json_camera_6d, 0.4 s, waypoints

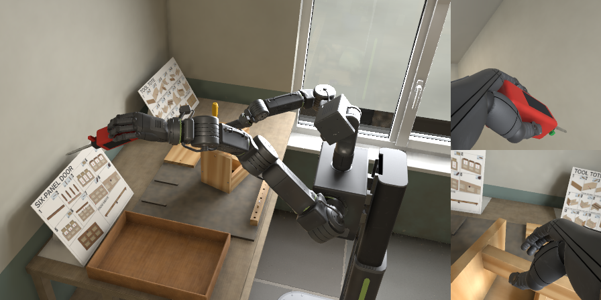R 1 -31 1936, -29 94 16, -84 -33 44, 37, tips 12 15 105, 17 64 105, 3 64 105, -10 65 102, -23 67 92. L -249 -43 1058, -89 28 35, 44 41 80, 35, tips 11 -15 104, 18 -63 105, 5 -62 105, -11 -62 102, -23 -59 92. Base. Camera 2134, 2 -81 -58
{"right": {"position": [0.001, -0.031, 1.936], "rotation": [-0.467, 0.011, -0.884, -0.836, -0.331, 0.437], "gripper": 0.037, "thumb": [0.012, 0.015, 0.105], "index": [0.017, 0.064, 0.105], "middle": [0.003, 0.064, 0.105], "ring": [-0.010, 0.065, 0.102], "little": [-0.023, 0.067, 0.092]}, "left": {"position": [-0.249, -0.043, 1.058], "rotation": [-0.083, -0.868, 0.490, 0.441, 0.409, 0.799], "gripper": 0.035, "thumb": [0.011, -0.015, 0.104], "index": [0.018, -0.063, 0.105], "middle": [0.005, -0.062, 0.105], "ring": [-0.011, -0.062, 0.102], "little": [-0.023, -0.059, 0.092]}, "base": [0.000, 0.000, 0.000]}

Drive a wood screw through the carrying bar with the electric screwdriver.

{"right": {"position": [0.001, -0.031, 1.936], "rotation": [-0.467, 0.011, -0.884, -0.836, -0.331, 0.438], "gripper": 0.037, "thumb": [0.012, 0.015, 0.105], "index": [0.017, 0.064, 0.105], "middle": [0.003, 0.064, 0.105], "ring": [-0.010, 0.065, 0.102], "little": [-0.023, 0.066, 0.092]}, "left": {"position": [-0.116, -0.189, 0.979], "rotation": [0.058, -0.892, 0.449, 0.073, 0.453, 0.889], "gripper": 0.020, "thumb": [0.016, -0.063, 0.079], "index": [0.017, -0.039, 0.097], "middle": [0.004, -0.040, 0.095], "ring": [-0.010, -0.055, 0.101], "little": [-0.023, -0.059, 0.092]}, "base": [0.000, 0.000, 0.000]}
